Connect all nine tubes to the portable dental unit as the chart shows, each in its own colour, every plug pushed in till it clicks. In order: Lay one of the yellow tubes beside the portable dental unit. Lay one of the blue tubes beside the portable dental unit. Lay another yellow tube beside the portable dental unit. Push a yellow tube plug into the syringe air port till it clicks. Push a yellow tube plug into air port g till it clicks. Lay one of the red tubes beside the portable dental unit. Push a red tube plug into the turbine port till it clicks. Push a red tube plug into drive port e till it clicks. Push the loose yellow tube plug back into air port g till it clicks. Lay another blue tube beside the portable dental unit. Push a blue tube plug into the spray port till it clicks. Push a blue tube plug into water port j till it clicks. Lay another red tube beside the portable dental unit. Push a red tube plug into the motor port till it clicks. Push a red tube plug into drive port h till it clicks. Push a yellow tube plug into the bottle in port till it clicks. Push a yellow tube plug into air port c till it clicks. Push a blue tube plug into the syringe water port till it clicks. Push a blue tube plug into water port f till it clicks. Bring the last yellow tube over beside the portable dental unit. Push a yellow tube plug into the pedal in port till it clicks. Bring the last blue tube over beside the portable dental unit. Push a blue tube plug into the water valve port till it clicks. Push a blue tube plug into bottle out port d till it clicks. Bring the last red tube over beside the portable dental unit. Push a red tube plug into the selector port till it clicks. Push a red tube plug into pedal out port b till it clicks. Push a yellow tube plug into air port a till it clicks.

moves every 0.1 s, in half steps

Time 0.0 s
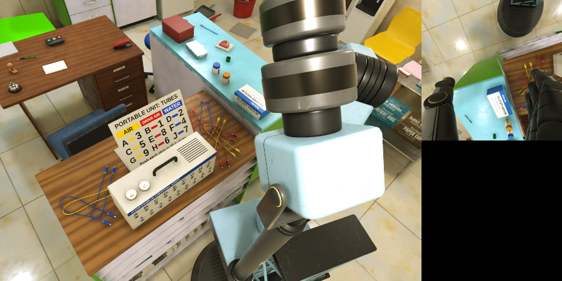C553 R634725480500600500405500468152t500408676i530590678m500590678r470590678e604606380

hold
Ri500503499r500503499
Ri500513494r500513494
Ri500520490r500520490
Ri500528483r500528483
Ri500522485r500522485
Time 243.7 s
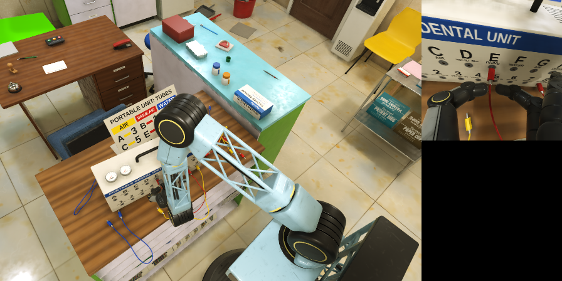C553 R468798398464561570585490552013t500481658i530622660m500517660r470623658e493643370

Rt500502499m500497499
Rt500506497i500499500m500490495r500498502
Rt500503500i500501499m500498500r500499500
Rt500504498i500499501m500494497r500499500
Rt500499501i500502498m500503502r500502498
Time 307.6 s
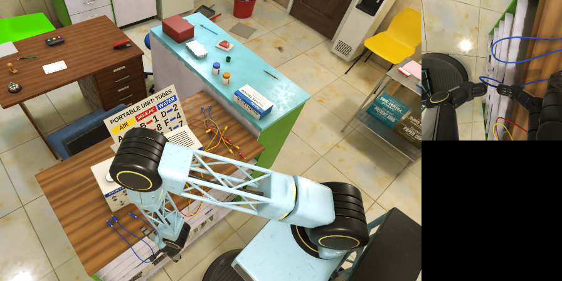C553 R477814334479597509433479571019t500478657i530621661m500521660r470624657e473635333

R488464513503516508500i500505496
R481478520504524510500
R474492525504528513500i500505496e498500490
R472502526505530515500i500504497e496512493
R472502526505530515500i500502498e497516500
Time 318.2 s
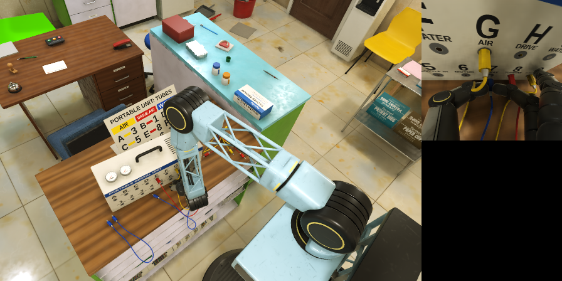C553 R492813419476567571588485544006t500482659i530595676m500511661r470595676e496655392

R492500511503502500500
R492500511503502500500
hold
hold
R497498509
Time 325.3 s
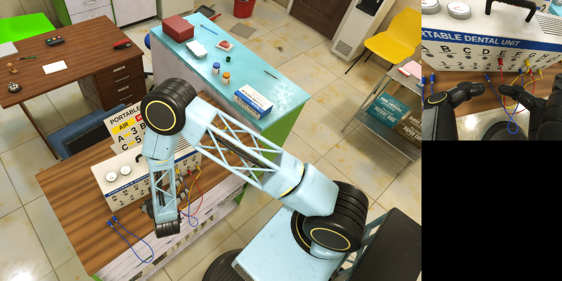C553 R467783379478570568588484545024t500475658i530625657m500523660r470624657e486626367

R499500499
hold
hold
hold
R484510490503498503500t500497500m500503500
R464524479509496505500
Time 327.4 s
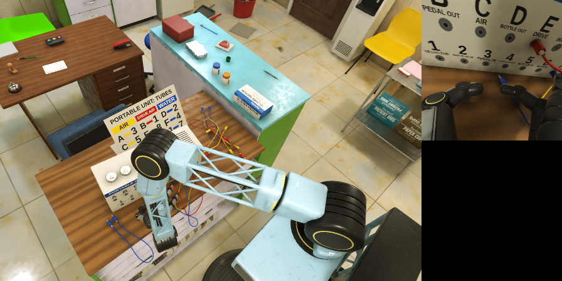C553 R457815386466554577586483549030t500472658i530624657m500526660r470624657e477666358

R533500526
R520500517e501498504
R509500508i500501499
hold
hold
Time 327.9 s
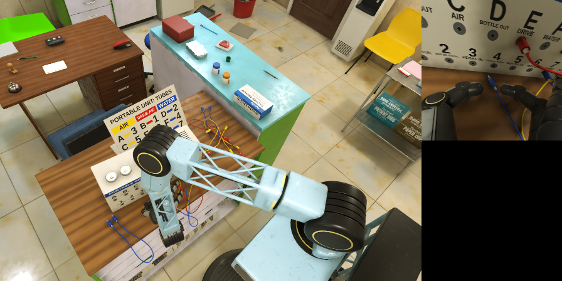C553 R462815390466554577586483549030t500472657i530625657m500526660r470624657e478666360

hold
R500508514500502500500
R500518525
R501524528499502501500
R499526524499502501500
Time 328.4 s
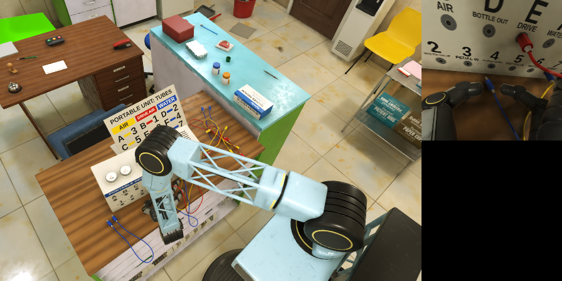C553 R462818394467554578586483548030t500472657i530626656m500526660r470624657e479669363

R500526514i500499500
R501524504
R501514501
R501510501500500497500t500501501i500501500m500498500
R501510501t500504501m500495500
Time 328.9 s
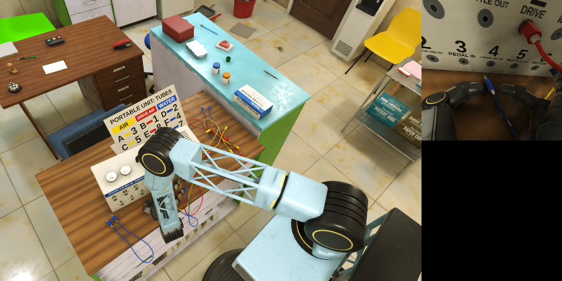C553 R461822396467554577587485547029t500473657i530625656m500526660r470624657e480672364

Rt500504501m500495500
Rt500504501m500495500
Rt500504500m500495500
Rt500504500m500495500
Rt500504500m500495500
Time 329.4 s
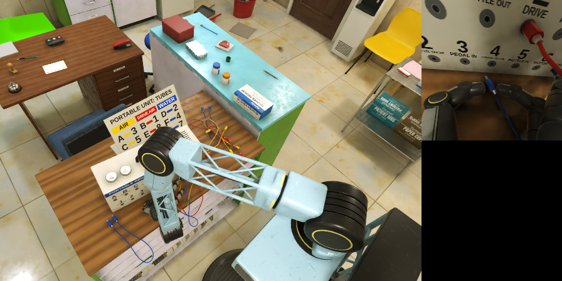C553 R461822395467554577587486547019t500475658i530625657m500518660r470625657e480672364

Rt500505500m500495500
Rt500505500m500495500
Rt500505500m500498500
Rt500506500m500501500
Rt500503498m500496498
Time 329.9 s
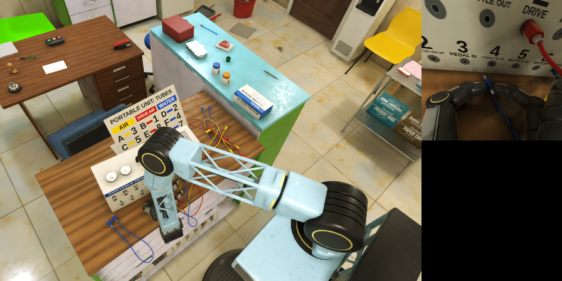C553 R461822396467554577587486547012t500478659i530625657m500514660r470625657e480672364

Rt500503498i500498502m500494497r500498502
Rt500503498i500497503r500497503
Ri500496503m500495498r500496503
Ri500497503r500496503
Rt500505498i500497502m500495498r500496503
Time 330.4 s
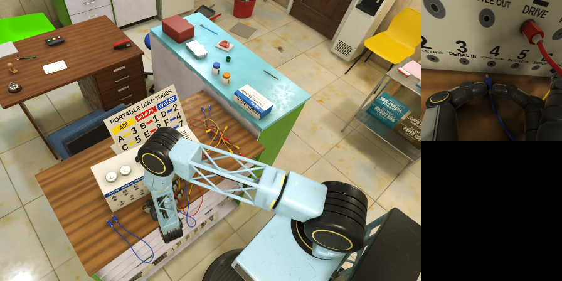C553 R461822396467554577587485547008t500479658i530621660m500510659r470622659e480672364

Ri500495504m500494498r500493506
R504508501t500506498m500493497r500493506
R503496491t500507497i500494504m500492496r500492506
R500482480501500499500t500508497m500491496r500495504
R487470468499500504500i500496503m500490495r500496503
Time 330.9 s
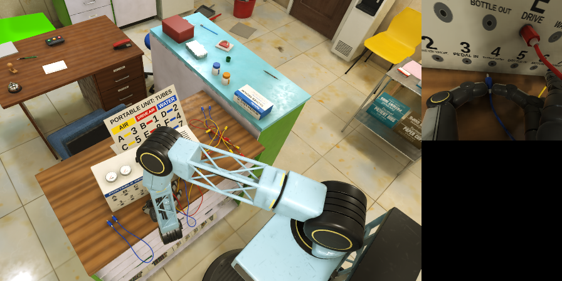C553 R461819393468554578587484547007t500480658i530613666m500510660r470615665e479670363

R477466458495502511500t500508496i500497502m500489494r500495503
R465470450489504520500t500509496i500493505m500488494r500494504
R455474443485504527500i500492505r500492505
R452468437482504530500t500510495i500492505m500486492r500492505
R454458436481504529500t500510494i500494503m500485491r500492505
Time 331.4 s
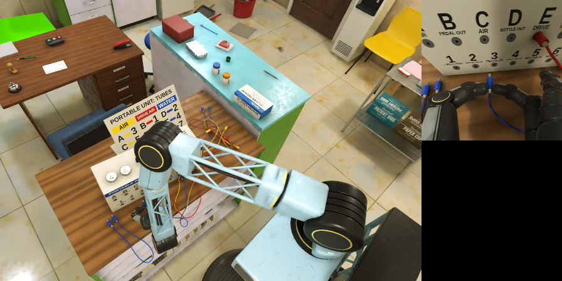C553 R450810377459556572589510544006t500481659i530604672m500510661r470605671e479663363

R474436447489504517500t500511494i500495502m500484490r500493504
R499414463497502503500m500483490r500496502e497422486
R515404473503500494500t500512494
R522404480504500490500t500512493i500502499m500482489r500501499
R521420487504502490500m500481488
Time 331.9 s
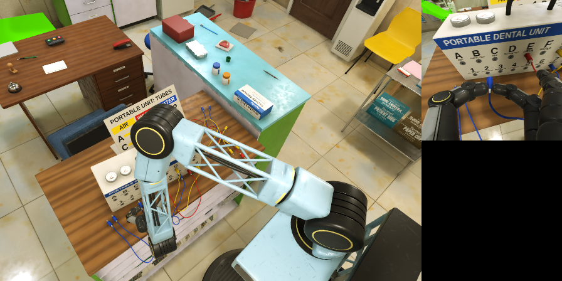C553 R451787368459557571590511543006t500481659i530601673m500510661r470601673e479642361

R515442493504502493500t500513492m500480487
R510468496503500494500
R504488499i500499500m500479486r500499500
Ri500497502r500497502
Rt500510494i500494503m500485490r500494503
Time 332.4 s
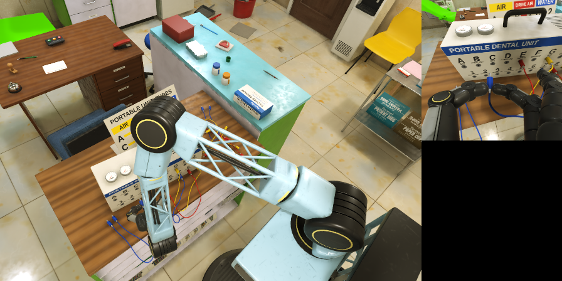C553 R453781367461558572590507543006t500481659i530600674m500510661r470600674e480634360

R500500500t500508495i500494503m500487492r500494503
hold
hold
hold
R520498514501500499500
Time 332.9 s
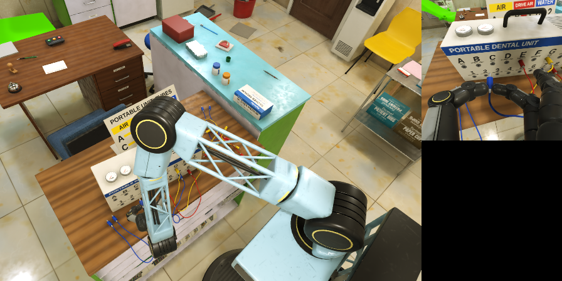C553 R453781368461557572590507543006t500481659i530595676m500510661r470595676e480634360

R542496529501498496500
R563494544500496494500
R579494554498496493500
R587494559498496493500
R586494561501496493500
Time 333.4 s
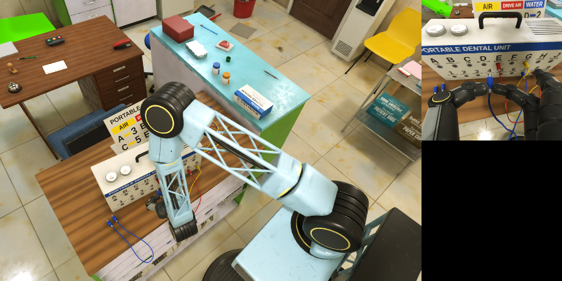C553 R473779381462560571589502546006t500481659i530595676m500510661r470595676e485631369

R587494562501496493500
R587494562500496492500
R586496563500496492500e531490546
R583502566501496493500e529498548
R581504569501496493500e532506547
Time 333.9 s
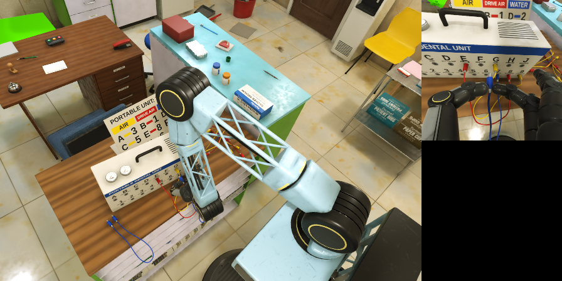C553 R496779399463562569587495550006t500481659i530595676m500510661r470595676e494629382

R581506572500496492500e538504550
R581508572500496492500e539504552
R576512571498496493500e542510552
R558526564500498494500
R536542554500498494500
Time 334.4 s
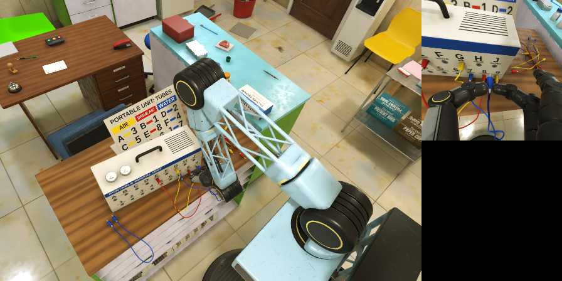C553 R515784418465564568584490553006t500481659i530595676m500510661r470595676e504632396

R509554542t500509495m500486492
R492556531t500511494m500484490
R484540529t500512493m500481488
R484522526t500514492m500479486
R489508517t500515490m500477484e497502497
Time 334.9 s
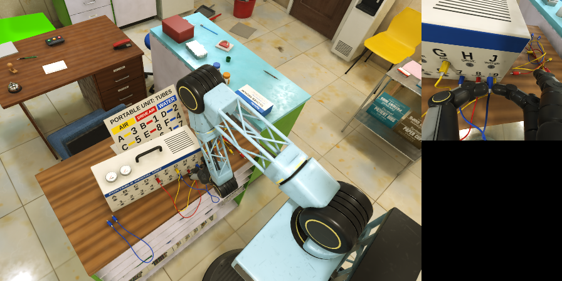C553 R513795426465564568584489553006t500481659i530595676m500510661r470595676e506641401

R495502509t500515491m500478485
Rt500513492i500499501m500480487r500499501
Rt500510494i500497501m500485491r500497501
R500500500t500508495i500498501m500487493r500498501
Rr500499500
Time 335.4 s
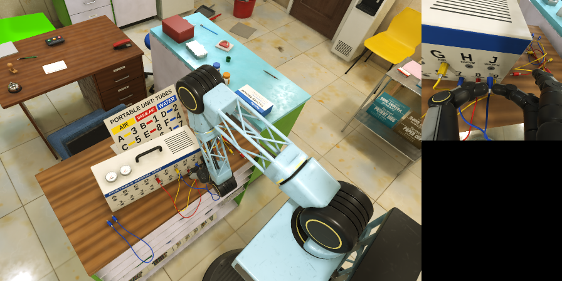C553 R512795427465565568584489553006t500481659i530593677m500510661r470593677e505641400

Ri500501499r500501499
hold
hold
hold
R499498504
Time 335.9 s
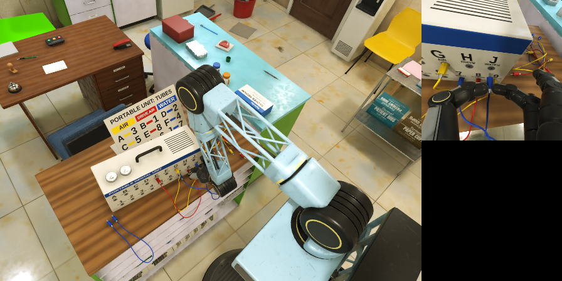C553 R512795427465565568584489553006t500481659i530593676m500510661r470593676e505641400

R497496511499502499500
R497496511
hold
R499498501
hold
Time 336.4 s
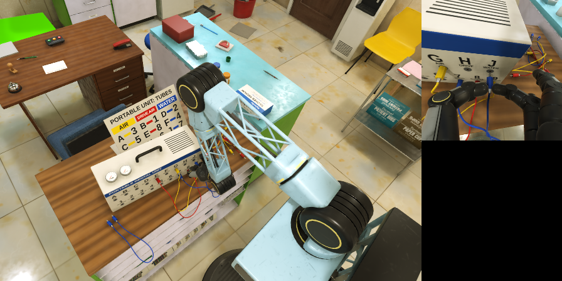C553 R511794429466565568584489553006t500481659i530593676m500510661r470593676e506639401

hold
hold
hold
hold
R499500504499502499500
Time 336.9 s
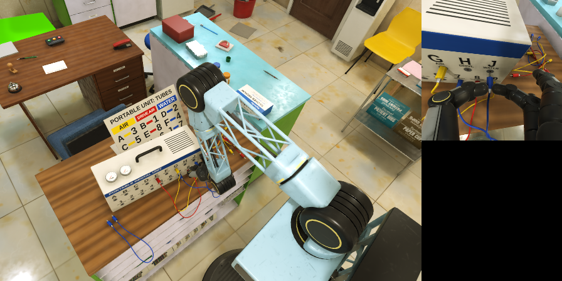C553 R511794429466566568584489552006t500481659i530593676m500510661r470593676e506639401

R496498507
R496498507497502500500
R497500506
R496500507500500500500
R495500509
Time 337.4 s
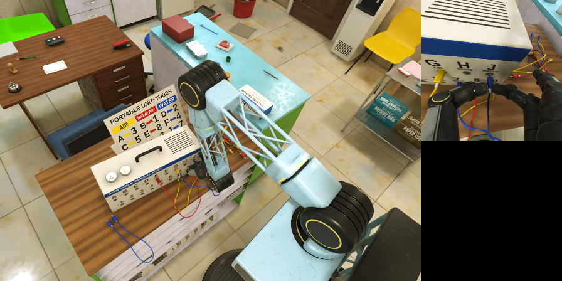C553 R510794430467566567585490552006t500481659i530593676m500510661r470593676e506638401

R495500509t500510494i500501500m500485490r500501500
R496500510t500511493m500482488
R496500507t500513493m500480487
R497500506t500514492m500478485
Rt500516491m500476483
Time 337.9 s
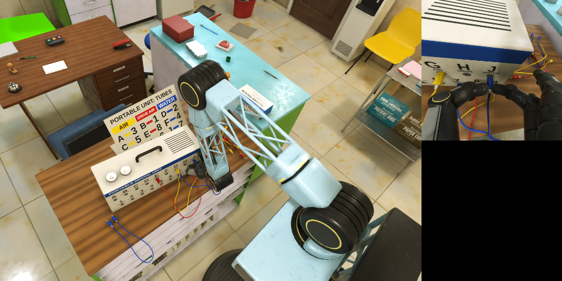C553 R510794431467567567585489552006t500481659i530594676m500510661r470595676e507637401

Rt500516490m500475482
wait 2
R499500504
R500500503t500513493m500480487
R501500501t500504498m500493496
Rt500499500m500501500
hold
Rt500499500
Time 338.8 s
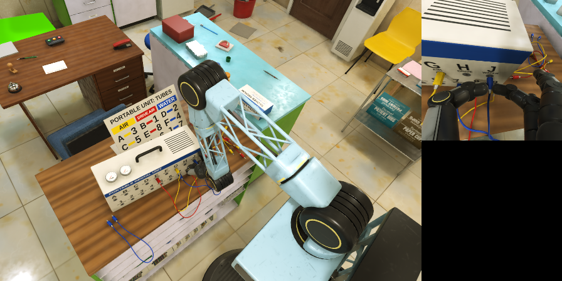C553 R510794431467566567585489552006t500481659i530594676m500511661r470594676e507637401

Rt500498500m500502500
Rt500496500m500504500
Rt500497500i500513494m500507500r500513494
Rt500499499i500517491m500505499r500517491
Rt500502499i500517490r500517490
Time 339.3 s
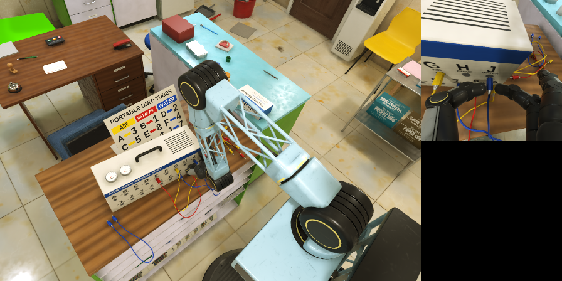C553 R510794431467566567585489552015t500478658i530605672m500517661r470605672e507637401

R500500497t500503499i500516489r500515489
R503502491504500501500i500514490r500514490
R507502484507498504500i500510492r500510492
R508506483509496505500r500506495
R508510486506498506500
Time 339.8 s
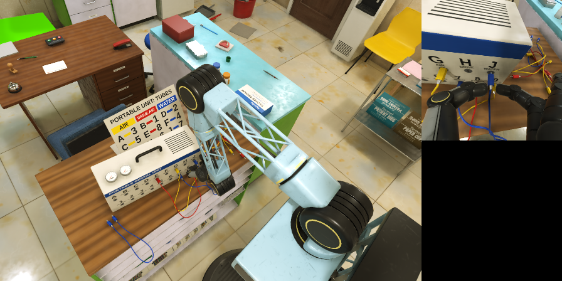C553 R511794429465563570584489552013t500480657i530623658m500517660r470623658e505642401

R505518491504500504500i500502499
R501518499
R501512499e493514496
R500504500
hold
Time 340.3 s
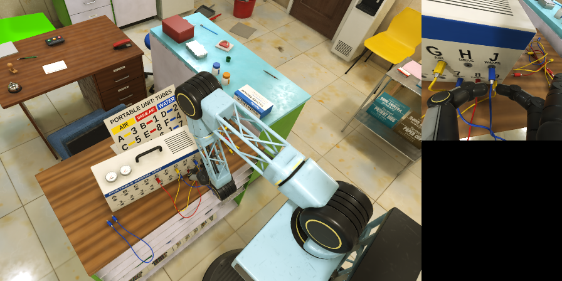C553 R512798428464561571585490552013t500480658i530624658m500517660r470624657e504648401

Rt500501500m500498500
Rt500500501m500499499
Rt500504499i500499500m500493497r500498502
Rt500501500i500501499m500499500r500501499
Rm500499500
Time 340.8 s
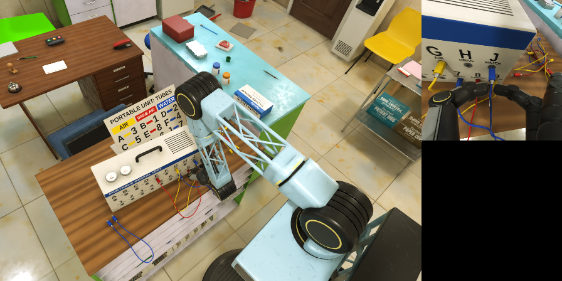C553 R512798428464561571585490552008t500482658i530621660m500514659r470624658e504648401

Rt500506497i500501499m500492496r500497503
Rt500501500i500503497m500500501r500501500
Rt500501500m500498500r500499500
Ri500505496m500504503r500501499
R497500506t500500501r500502498
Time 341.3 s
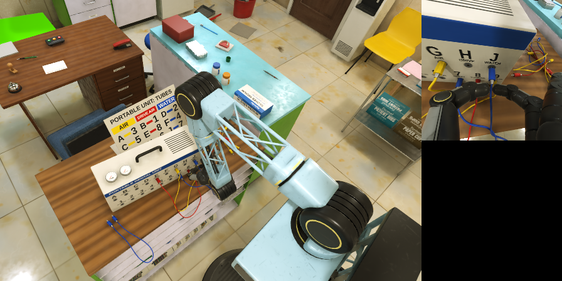C553 R512798428464561571585490552005t500484657i530623659m500512660r470621660e504648401

R495500511t500501501m500500501
R493498513t500504500i500501499m500495500r500503497
R493496510t500505501
R493496513t500504501m500499500
R490498516500500500500t500500501m500501500
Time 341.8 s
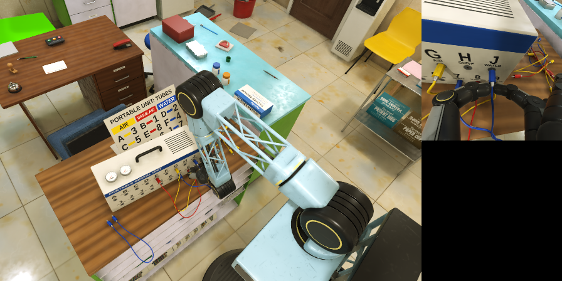C553 R511798429464561570585490552001t500488657i530625657m500512661r470621660e505647401

R489500517t500503498i500497502m500490495r500502498
R489500520t500508495i500494505m500481489r500499501
Rt500512492i500493506m500475484r500495504
Ri500492506r500493506
Ri500492506r500492506
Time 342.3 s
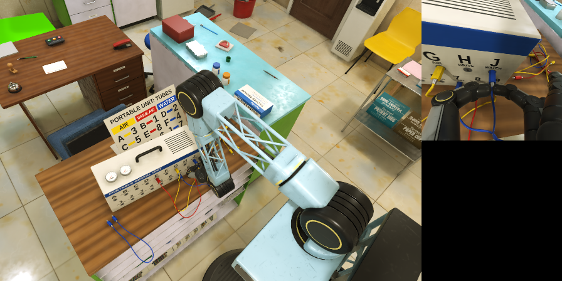C553 R510798430464561570584489553000t500488656i530616664m500510659r470615665e505646401

Ri500492506r500493505
Rt500512494i500493504m500478486r500497502
R496500507t500507496i500499500m500485490r500504497
R500500500t500497500i500509493m500499497r500513490
R507498490t500490503i500514490m500510501
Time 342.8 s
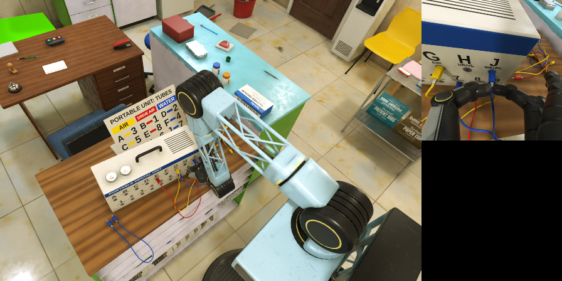C553 R510798430464561571584489552001t500486656i530614665m500510659r470613667e505647401

R515494478t500489503m500512501
R522478466t500490502i500508494m500511502
R522460463499500499500t500496501m500505501r500505496e494470489
R516448469490498493500t500499500i500502498m500501500r500505496e500426486
R509440479483496486500m500499500r500505496e510390481
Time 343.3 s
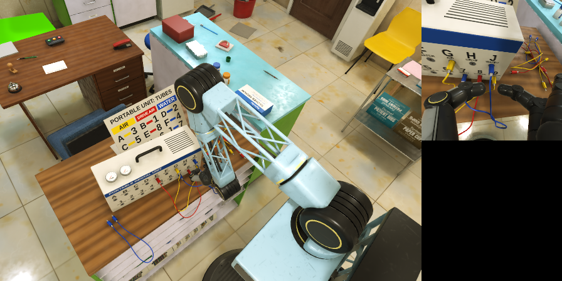C553 R515789421465566567584489554021t500477658i530624657m500521660r470620661e504639399

R504442493477494483500r500505495e511372469
R501448501474494481500r500504496e523372467
R499450504473494479500r500504496e541370475
R500448506470492479500r500503497e550374476
R500448511468492478500e560380478
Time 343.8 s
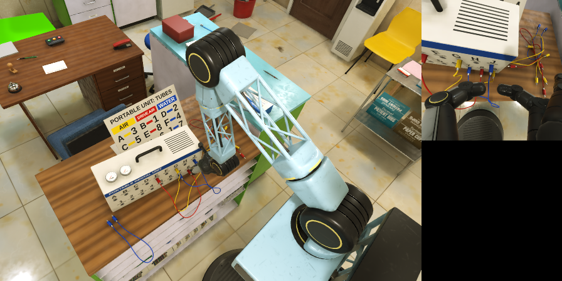C553 R515775421475585547578489562020t500477658i530625657m500520660r470620661e512606392

R499448518468490478500e570392485
R498448534468486478500r500503497
R498452557470484479500r500503497
R499460579474482484500r500503497
R500472600481480488500r500503497
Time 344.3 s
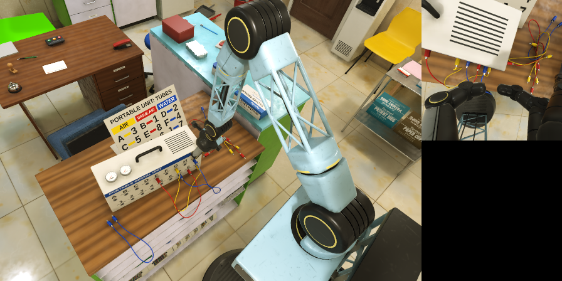C553 R515763434486596522567493574020t500477658i530625657m500520660r470617663e534585394

R501484612489480492500r500503497
R501494615494482494500
R501498615496482496500r500505496
R501500612497482497500
R501500612499482499500r500505496
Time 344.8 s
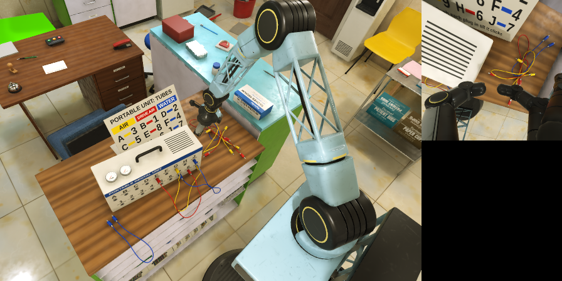C553 R515762465488598515552494585020t500477658i530625657m500520660r470620662e554591411

R499500610500482500500r500505496
R499500610500482500500r500504496
R501502609499482499500e555562550
R501502609499484499500r500504496e548566546
R499500610501484499500r500503497e538570542
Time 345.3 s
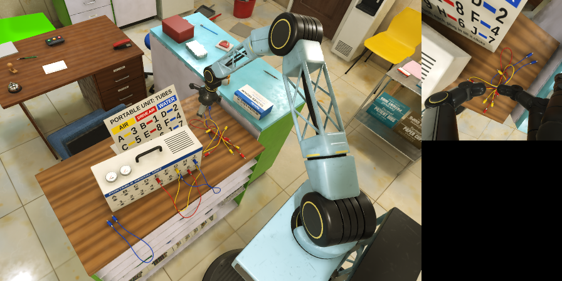C553 R515762495488599511537495593020t500477658i530625657m500520660r470621661e569607425

R498504609501482501500e533578540
R499516608501482504500e532590539
R502536599503482508500r500503497
R503560583506482517500
R501582562509482525500r500503497e547610529
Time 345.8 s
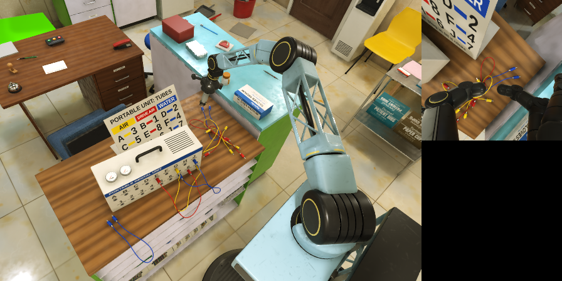C553 R515771522478597509520495598020t500477658i530625657m500520660r470619662e579634435

R502596535510486530500r500503497
R502592516512490528500r500503497
R501574504510494524500r500503497
R500548497507496518500
R497524494r500505496
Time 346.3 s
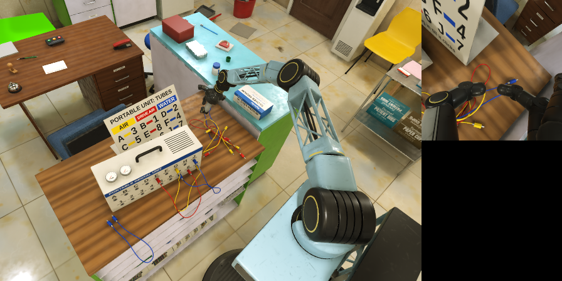C553 R516790526458590513513492599020t500477658i530625657m500520660r470616665e593658439

hold
Rr500505496
Rr500505496
Rr500504496
hold
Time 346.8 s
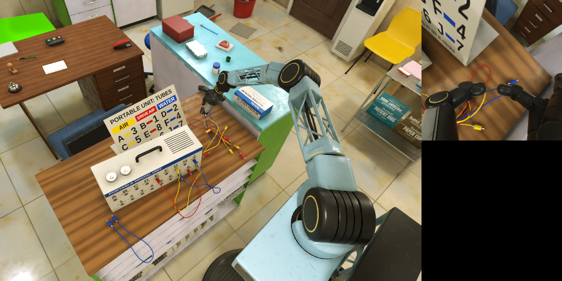C553 R515790525458590514513491599020t500477658i530625657m500520660r470621660e594659439

Rr500504496
hold
R499500499
hold
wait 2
R500504500
